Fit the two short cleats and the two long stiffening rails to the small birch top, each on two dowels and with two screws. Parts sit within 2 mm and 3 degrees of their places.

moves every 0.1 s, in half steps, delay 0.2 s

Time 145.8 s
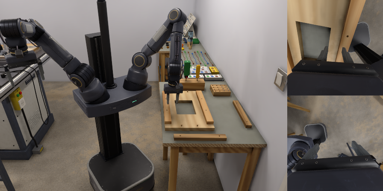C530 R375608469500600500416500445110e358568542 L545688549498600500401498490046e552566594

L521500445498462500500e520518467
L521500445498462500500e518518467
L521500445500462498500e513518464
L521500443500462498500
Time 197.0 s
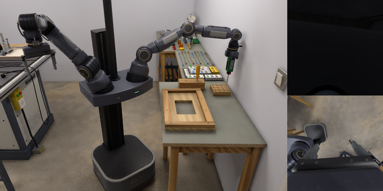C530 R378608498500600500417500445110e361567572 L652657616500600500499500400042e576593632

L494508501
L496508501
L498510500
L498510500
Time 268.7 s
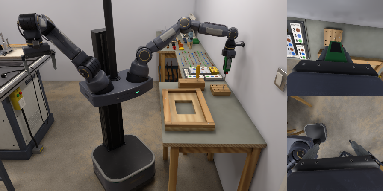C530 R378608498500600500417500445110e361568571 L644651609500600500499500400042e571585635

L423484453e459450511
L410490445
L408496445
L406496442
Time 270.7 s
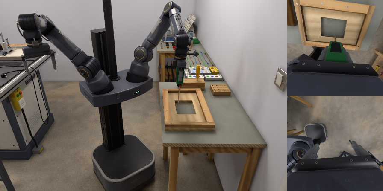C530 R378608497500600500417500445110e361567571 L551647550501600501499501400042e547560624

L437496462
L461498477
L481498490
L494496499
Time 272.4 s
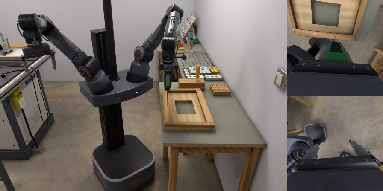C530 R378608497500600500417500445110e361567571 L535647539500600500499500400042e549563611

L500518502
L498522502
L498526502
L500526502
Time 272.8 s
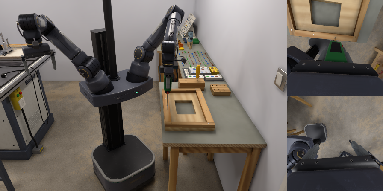C530 R378608497500600500417500445110e361567571 L535652540500600500499500400042e551564610

L500522502
L501522504
L501524504
hold
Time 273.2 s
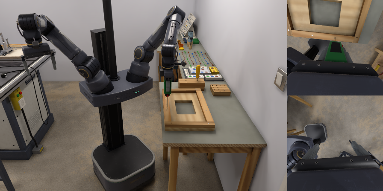C530 R378608498500600500417500445110e361567571 L535656539500600500499500400042e552565608

hold
L502524504
L502526504
hold
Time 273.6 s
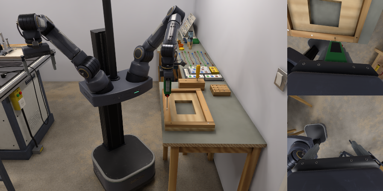C530 R378608498500600500417500445110e361567572 L534657539501600500499500400042e551565608

hold
L502526504
hold
L501526504
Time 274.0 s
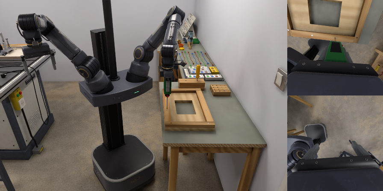C530 R378608498500600500417500445110e361567572 L535657539501600500499500400042e552565607

hold
hold
L502526504
hold
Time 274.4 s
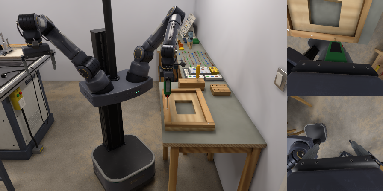C530 R378608498500600500417500445110e361567571 L534657540501600500500500400042e552565607

hold
hold
hold
hold
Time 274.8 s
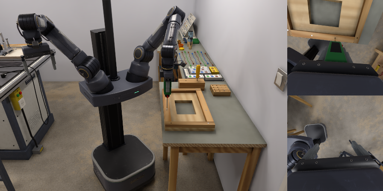C530 R378608498500600500417500445110e361567571 L535658540501600500500500400042e552565607

L501524504
L501524504
L501524504
L502524504
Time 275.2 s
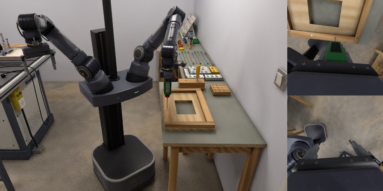C530 R378608498500600500417500445110e361567571 L535658540501600500500500400042e552565607

L502524504
L501526504
hold
hold
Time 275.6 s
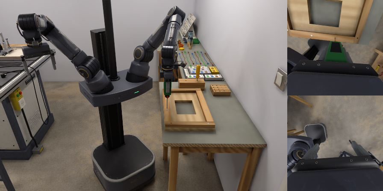C530 R378608498500600500417500445110e361567571 L535658540501600500500500400042e552565607

L502526504
hold
hold
L501526504
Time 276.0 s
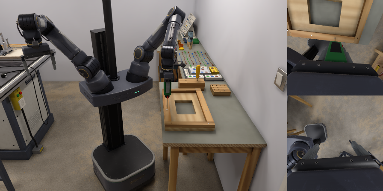C530 R378608498500600500417500445110e361567571 L535659540501600500500500400042e552565607

hold
hold
L502526504
hold
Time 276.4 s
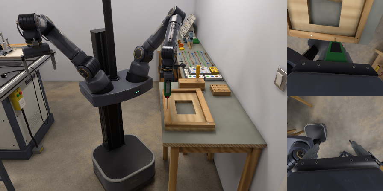C530 R378608498500600500417500445110e361567571 L535659540501600500500500400042e552565607

L502526504
hold
L501526504
L501526504
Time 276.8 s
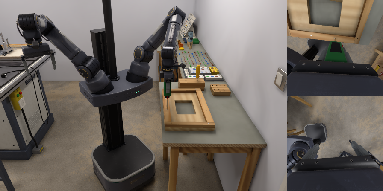C530 R378608498500600500417500445110e361567571 L535660540501600500500500400042e552566607

hold
L502526504
L502526504
hold
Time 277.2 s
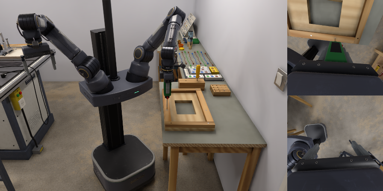C530 R378608498500600500417500445110e361567571 L535660540501600500500500400042e552566606

L501526504
hold
hold
hold
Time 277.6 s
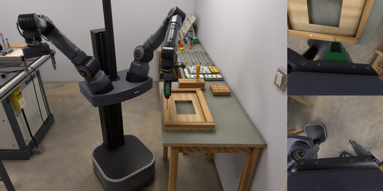C530 R378608498500600500417500445110e361567571 L535660540501600500501500400042e552566606

L502514504e512510498
L502502504
L501484504
L503468506
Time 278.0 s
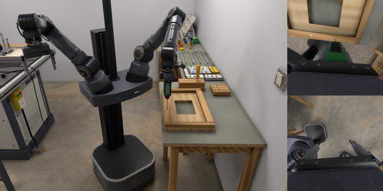C530 R378608498500600500417500445110e361567571 L535660540501600500501500400042e553566606

L522466515
L548480530
L572490543
L587496551
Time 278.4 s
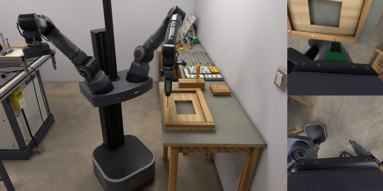C530 R378608497500600500417500445110e361567571 L537656541500600500499500400042e552564610

L592498555e501496552
L594500556
L594500554
L594500554
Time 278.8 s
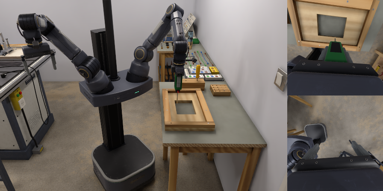C530 R378608497500600500417500445110e361567571 L554655551500600500499500400042e551563621

L592498553
L592498553
L594500554e513512523
L594500556e519518522
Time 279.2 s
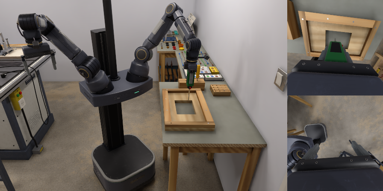C530 R378608498500600500417500445110e361567571 L574655562500600500499500400042e551563628

L592500555
L592500553
L592500553
L594498554
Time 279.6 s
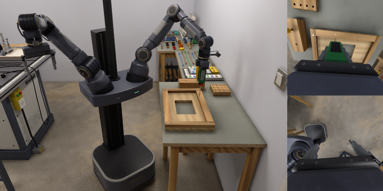C530 R378608498500600500417500445110e361567571 L595656574500600500499500400042e554566633

L594498556
L592500553e536538510
L592500553
L590500553
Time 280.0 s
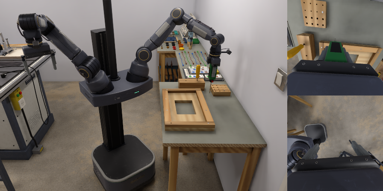C530 R378608498500600500417500445110e361567571 L615656585500600500499500400042e560571634

L587498551
L576498545
L559498535
L540498525
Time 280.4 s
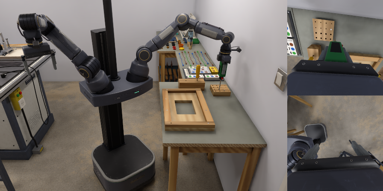C530 R378608498500600500417500445110e361567571 L635656596500600500499500400042e568581635

L518498512
hold
hold
hold
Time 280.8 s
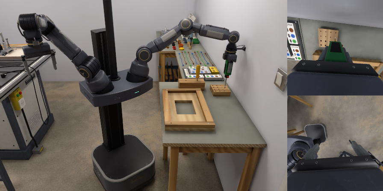C530 R378607498500600500417500445110e361567571 L644657602500600500499500400042e573588633

hold
hold
L496494499
hold
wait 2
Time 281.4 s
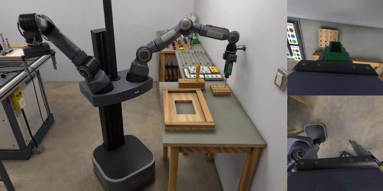C530 R378608498500600500417500445110e361567571 L644657602500600500499500400042e573588633

L496502501
L496510502
L496512502
L498510502
L498508500
